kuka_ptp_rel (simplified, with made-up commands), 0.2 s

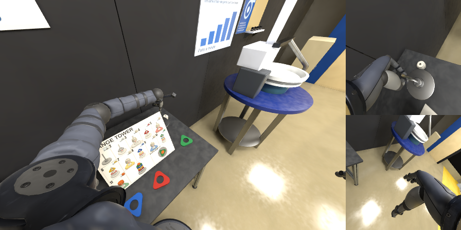R joints 31 78 -12 136 69 -87 47, 426 -315 386, 0 0 -100, 100 0 0, 96, tips 15 -12 123, 21 106 124, 4 106 125, -13 107 122, -28 104 102. L joints 65 52 -73 70 42 -65 69, 659 464 184, 0 0 -100, -75 -66 0, 0, tips 15 -36 124, 16 -57 125, 7 -45 63, -10 -43 56, -22 -41 51. Torso joints 838. Base. Head 30 42. Camera 126 45 736, 64 37 -67, 50 -87 0

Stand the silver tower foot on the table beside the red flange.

R: PTP_REL {A1 0.25, A2 -0.23, A3 -0.18, A4 -0.05, A5 -0.09, A6 -0.22, A7 -0.04}
L: PTP_REL {A1 0.37, A2 -2.34, A3 -0.58, A4 1.82, A5 -1.42, A6 -2.29, A7 2.22}
